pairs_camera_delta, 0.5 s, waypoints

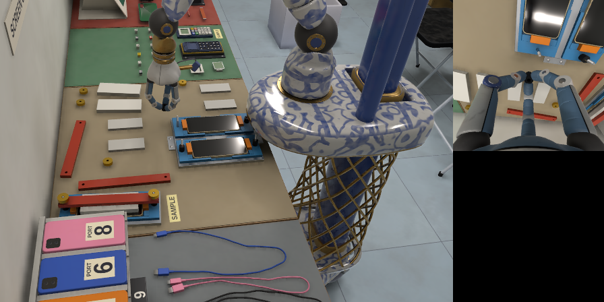R -177 -132 1349, -8 75 66, -18 64 -75, 10, tips 0 -13 145, 12 7 146, -11 6 145. Base. Camera 892, 7 -75 -66

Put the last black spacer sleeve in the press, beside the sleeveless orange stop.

position x=+37 y=+9 z=-1 rotation rx=-0.8 ry=+7.0 rz=+5.3 grip=-10 thumb thumb_x=+0 thumb_y=+8 thumb_z=-4 index index_x=-12 index_y=-8 index_z=-7 middle middle_x=+11 middle_y=-4 middle_z=-6 | base forward=+0 left=+0 turn_left=+0.0
